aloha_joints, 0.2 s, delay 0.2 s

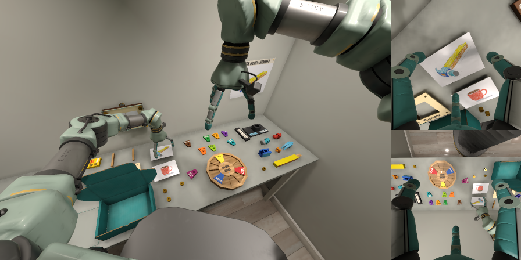R joints 117 14 -87 88 -107 124 125, 454 -12 465, 0 0 -100, 0 100 0, 142, tips 0 -82 147, 71 41 147, -71 41 147. L joints 78 35 -104 61 -111 79 -59, 596 318 62, 0 0 -100, 45 -89 0, 128, tips 0 72 146, 62 -36 147, -62 -36 147. Torso joints 433. Base. Camera 110 16 695, 73 13 -67, 17 -98 0
[1.369, 0.619, -1.816, 1.065, -1.936, 1.380, -1.033, 0.90, 0.000, 0.072, 0.146, 0.062, -0.036, 0.147, -0.062, -0.036, 0.147, 2.040, 0.237, -1.516, 1.539, -1.870, 2.162, 2.174, 1.00, 0.000, -0.082, 0.147, 0.071, 0.041, 0.147, -0.071, 0.041, 0.147, 0.433, 0.000, 0.000, 0.000]

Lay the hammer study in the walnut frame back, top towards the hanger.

[1.349, 0.603, -1.812, 1.033, -1.931, 1.365, -1.043, 0.90, 0.000, 0.072, 0.146, 0.062, -0.036, 0.146, -0.062, -0.036, 0.146, 2.040, 0.237, -1.516, 1.539, -1.870, 2.162, 2.174, 1.00, 0.000, -0.082, 0.147, 0.071, 0.041, 0.147, -0.071, 0.041, 0.147, 0.433, 0.000, 0.000, 0.000]
